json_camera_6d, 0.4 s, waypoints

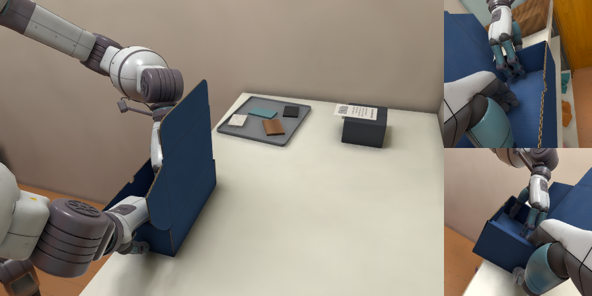R -156 196 730, 13 72 69, 36 -68 64, 9, tips 22 60 148, 30 88 156, 3 89 158. L -125 104 877, 6 85 52, -21 -50 84, 91, tips 21 -1 153, 29 -112 155, 5 -112 154. Base. Camera 1370, -5 -85 -53
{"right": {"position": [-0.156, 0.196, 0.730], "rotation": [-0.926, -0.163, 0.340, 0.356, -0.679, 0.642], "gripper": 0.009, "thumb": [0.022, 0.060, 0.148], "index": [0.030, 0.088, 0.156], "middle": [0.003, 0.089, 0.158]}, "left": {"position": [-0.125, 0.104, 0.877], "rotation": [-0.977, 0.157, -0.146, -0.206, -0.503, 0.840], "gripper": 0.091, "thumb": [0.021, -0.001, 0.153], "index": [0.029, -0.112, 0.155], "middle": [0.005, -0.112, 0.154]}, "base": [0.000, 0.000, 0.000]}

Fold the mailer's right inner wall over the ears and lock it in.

{"right": {"position": [-0.154, 0.199, 0.730], "rotation": [-0.926, -0.167, 0.339, 0.358, -0.677, 0.643], "gripper": 0.000, "thumb": [0.021, 0.075, 0.142], "index": [0.030, 0.080, 0.154], "middle": [0.004, 0.082, 0.157]}, "left": {"position": [-0.125, 0.116, 0.887], "rotation": [-0.978, 0.147, -0.145, -0.201, -0.509, 0.837], "gripper": 0.089, "thumb": [0.022, -0.004, 0.153], "index": [0.029, -0.112, 0.155], "middle": [0.005, -0.113, 0.155]}, "base": [0.000, 0.000, 0.000]}
